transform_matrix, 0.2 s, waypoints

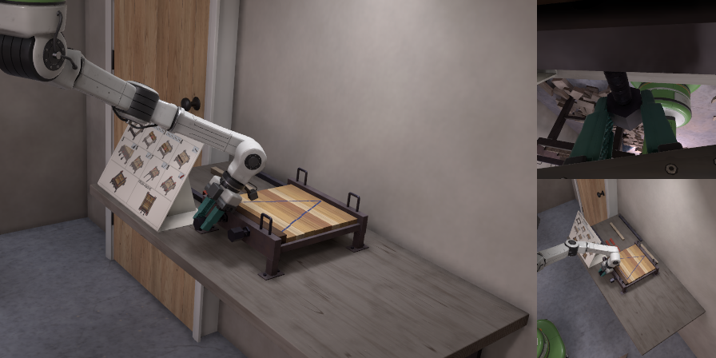R 787 24 90, -47 25 -84, 0 -96 -28, 31. Base. Camera -132 -1337 842, 60 72 -35, 78 -61 8
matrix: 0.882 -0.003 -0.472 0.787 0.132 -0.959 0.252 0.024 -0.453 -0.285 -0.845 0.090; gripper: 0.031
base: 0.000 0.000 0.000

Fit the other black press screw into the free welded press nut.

matrix: 0.882 -0.003 -0.472 0.790 0.133 -0.958 0.253 0.024 -0.453 -0.286 -0.845 0.092; gripper: 0.000
